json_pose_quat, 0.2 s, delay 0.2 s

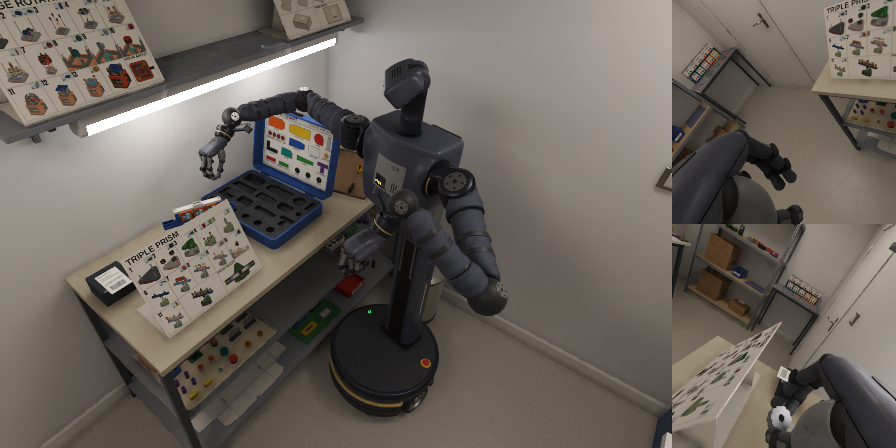R 493 -502 336, 22 22 -95, 93 23 27, 17, tips 15 31 124, 24 62 126, 6 64 124, -10 43 56, -22 42 51. L 438 202 389, 0 0 -100, -94 34 1, 21, tips 15 -29 125, 24 -65 125, 7 -65 125, -10 -41 66, -21 -39 60. Base. Camera 995 766 1192, -50 -58 -64, -77 64 2
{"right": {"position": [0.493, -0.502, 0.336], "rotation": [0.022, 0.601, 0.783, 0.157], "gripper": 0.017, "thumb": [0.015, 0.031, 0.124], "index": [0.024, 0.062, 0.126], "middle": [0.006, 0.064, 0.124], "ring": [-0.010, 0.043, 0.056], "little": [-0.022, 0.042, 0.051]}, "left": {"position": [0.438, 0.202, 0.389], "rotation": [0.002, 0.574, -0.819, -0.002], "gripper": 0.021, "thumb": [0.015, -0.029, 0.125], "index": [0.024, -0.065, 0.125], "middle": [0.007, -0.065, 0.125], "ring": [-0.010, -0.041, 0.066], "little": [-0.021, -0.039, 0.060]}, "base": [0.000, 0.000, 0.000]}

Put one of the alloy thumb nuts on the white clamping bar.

{"right": {"position": [0.504, -0.526, 0.304], "rotation": [0.107, 0.523, 0.833, 0.145], "gripper": 0.002, "thumb": [0.017, 0.049, 0.118], "index": [0.022, 0.053, 0.123], "middle": [0.007, 0.056, 0.121], "ring": [-0.010, 0.043, 0.055]}, "left": {"gripper": 0.022, "thumb": [0.015, -0.028, 0.125], "index": [0.024, -0.066, 0.126], "little": [-0.022, -0.039, 0.059]}, "base": [0.000, 0.000, 0.001]}
